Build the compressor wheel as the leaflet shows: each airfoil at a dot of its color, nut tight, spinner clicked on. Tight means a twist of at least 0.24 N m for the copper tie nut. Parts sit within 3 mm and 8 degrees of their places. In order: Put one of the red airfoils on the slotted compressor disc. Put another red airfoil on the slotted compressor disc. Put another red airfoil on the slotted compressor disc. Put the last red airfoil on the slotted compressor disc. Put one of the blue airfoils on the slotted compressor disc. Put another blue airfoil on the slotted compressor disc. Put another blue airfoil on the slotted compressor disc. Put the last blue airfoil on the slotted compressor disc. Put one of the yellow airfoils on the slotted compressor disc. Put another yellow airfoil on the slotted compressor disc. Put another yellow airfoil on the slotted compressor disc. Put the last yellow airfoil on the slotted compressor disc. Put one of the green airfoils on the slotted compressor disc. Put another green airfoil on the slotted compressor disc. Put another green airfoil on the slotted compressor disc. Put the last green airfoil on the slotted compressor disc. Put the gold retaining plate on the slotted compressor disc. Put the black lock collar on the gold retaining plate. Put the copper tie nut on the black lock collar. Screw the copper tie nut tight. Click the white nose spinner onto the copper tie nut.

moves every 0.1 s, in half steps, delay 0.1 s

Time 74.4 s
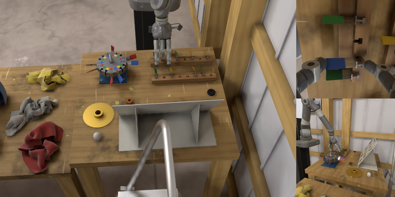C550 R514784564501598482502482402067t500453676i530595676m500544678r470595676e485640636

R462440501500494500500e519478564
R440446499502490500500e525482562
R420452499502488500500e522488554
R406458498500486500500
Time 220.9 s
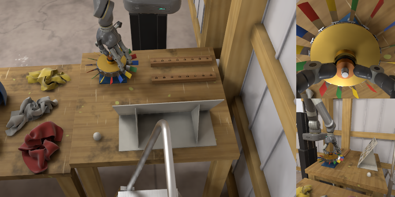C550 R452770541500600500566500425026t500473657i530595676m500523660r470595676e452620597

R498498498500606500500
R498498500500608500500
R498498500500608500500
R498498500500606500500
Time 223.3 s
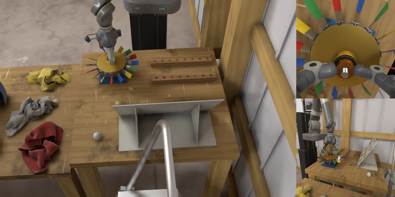C550 R451770541500600500486500599026t500473657i530595676m500523660r470594676e477616585

hold
hold
Rt500508497m500486494
Rt500499500m500499500
Rt500498500m500501500
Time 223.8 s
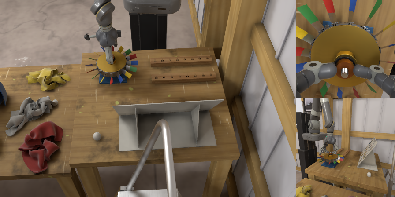C550 R451770541500600500488500599026t500473658i530595676m500523660r470594676e477616585

Rt500497500m500502500
Rt500497500m500503500
Rt500494500i500509496m500507500r500509496
Ri500519490r500519489
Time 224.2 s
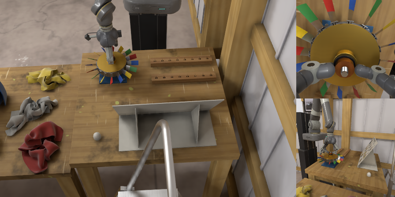C550 R451770541500600500489500599034t500469658i530596676m500527661r470596676e477616585

Rt500497500i500520489m500504499r500520489
Rt500500501i500516489r500518488
Ri500512491r500513490
Rt500501500i500509492r500509493
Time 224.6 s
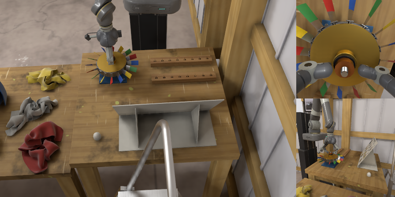C550 R451770541500600500489500599040t500467658i530618663m500531660r470618662e477616584

Rr500506495
Ri500502498
Ri500505496
Ri500505496
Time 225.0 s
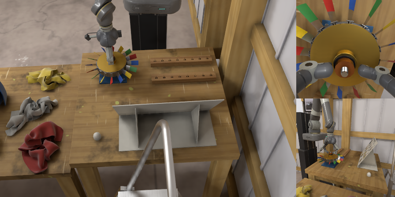C550 R451770541500600500489500599040t500467658i530621661m500531660r470624657e477616584

Ri500504496
hold
R500488498t500498500m500501500
R498466498i500504496
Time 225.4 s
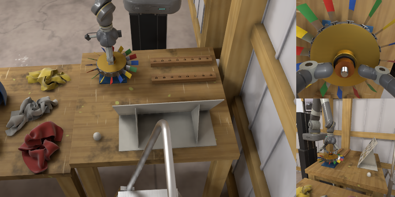C550 R451768541500600500489500599041t500467658i530621660m500531660r470624657e478615585

R487464485500496500500m500502500
R469482461500490500500i500505496
R451504434502484500500i500505496
R437516414500480500500i500503497e451538442
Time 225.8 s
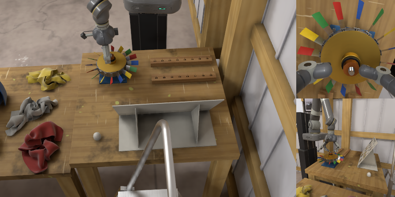C550 R445765533500600500482500598043t500466658i530624657m500533660r470624657e476617583

R440522401500478500500
R455526392500476500500
R478528384498476500500
R494526381498476500500
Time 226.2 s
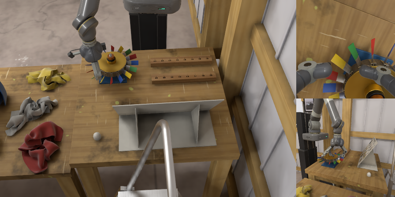C550 R435770509500600501464499593044t500465658i530622659m500533660r470624657e466628568

R506524380498476502500i500504496
R512526379498476502500e489564435
R512528379498476500500
R510526380498478500500
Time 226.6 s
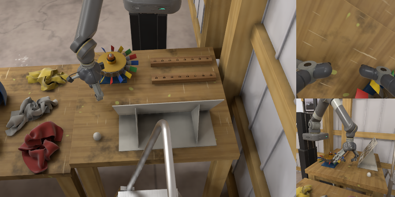C550 R436776483500600502447499585044t500465658i530622659m500533660r470624657e464644552

R510526382496478500500
R512526383496478502500
R509524392498480502500
R510520407498482500500
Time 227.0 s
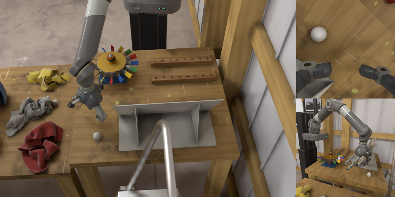C550 R438781458500600502434499575044t500465658i530622659m500533660r470624657e465664539

R505518422496484500500
R503522446496490500500
R501526470498494500500
R501518488
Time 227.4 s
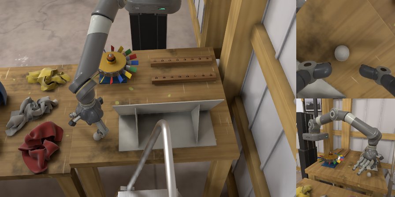C550 R439786445500600501428499569044t500465658i530622659m500533660r470624657e465681532

hold
hold
hold
hold
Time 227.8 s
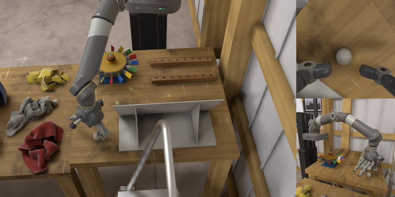C550 R439787445500600501428500569044t500465658i530622659m500533660r470624657e465681532

hold
R500526498498500502500
R502550496
R502556496
R500544498
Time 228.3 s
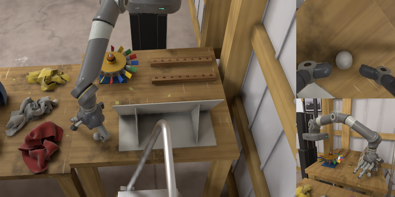C550 R439794444500600500428500569044t500465658i530622659m500533660r470624657e465687531

R500526500
hold
hold
hold
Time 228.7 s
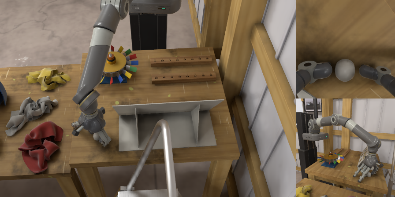C550 R439799444500600500428500569044t500465658i530622659m500533660r470624657e465690531

hold
hold
R502498500
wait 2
R500500500
hold
Rt500505500i500502498m500496500
Rt500506500m500495500
